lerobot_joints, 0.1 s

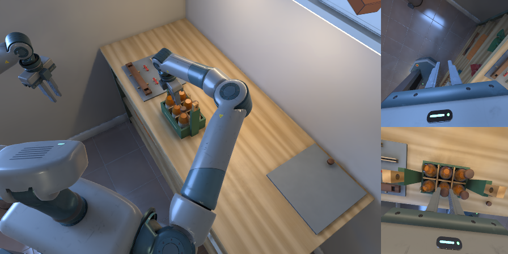R joints 106 7 -107 80 -80 80 -72, 670 17 180, 13 -9 -99, -61 -79 -1, 26. L joints 100 80 -79 117 -78 108 -51, 443 482 258, 0 0 -100, 100 0 0, 24. Torso joints 728. Base. Camera 12 -298 1034, 52 19 -83, 35 -94 0
{"right_j1.pos": 106.2, "right_j2.pos": 6.9, "right_j3.pos": -107.3, "right_j4.pos": 80.0, "right_j5.pos": -80.4, "right_j6.pos": 80.5, "right_j7.pos": -71.8, "right_grip.pos": 21, "left_j1.pos": 100.3, "left_j2.pos": 80.0, "left_j3.pos": -78.9, "left_j4.pos": 117.2, "left_j5.pos": -78.5, "left_j6.pos": 107.8, "left_j7.pos": -50.5, "left_grip.pos": 19, "t1.pos": 728.2, "forward.pos": 0.0, "left.pos": 0.0, "turn_left.pos": 0.0}

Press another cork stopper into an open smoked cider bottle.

{"right_j1.pos": 106.1, "right_j2.pos": 7.0, "right_j3.pos": -107.2, "right_j4.pos": 79.8, "right_j5.pos": -80.0, "right_j6.pos": 80.8, "right_j7.pos": -72.4, "right_grip.pos": 0, "left_j1.pos": 100.4, "left_j2.pos": 79.8, "left_j3.pos": -78.9, "left_j4.pos": 117.1, "left_j5.pos": -78.4, "left_j6.pos": 107.9, "left_j7.pos": -50.5, "left_grip.pos": 19, "t1.pos": 727.5, "forward.pos": 0.0, "left.pos": 0.1, "turn_left.pos": 0.0}
